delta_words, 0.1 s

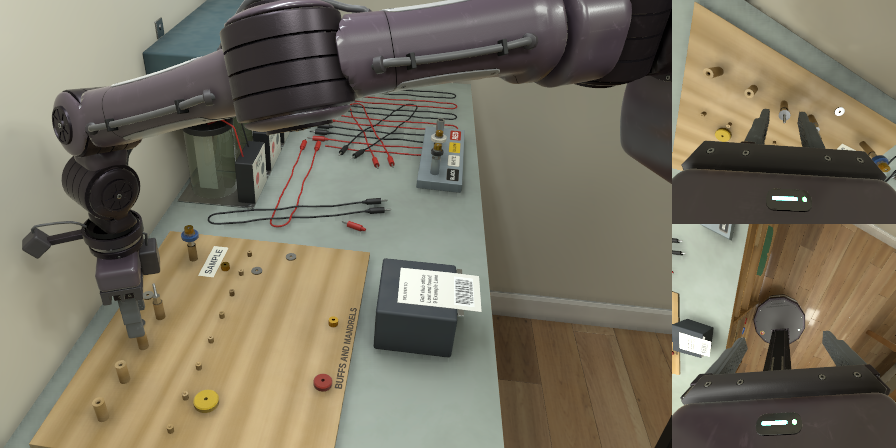R 460 313 857, 0 100 0, 95 0 30, 110. L -263 565 583, 0 100 1, -25 -1 97, 41. Base. Camera 635, 1 58 82, 100 -1 0

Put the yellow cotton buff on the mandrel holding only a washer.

R right 0 tipaway 0 L right 3 up 23 near 2 tipaway 0 B500500500
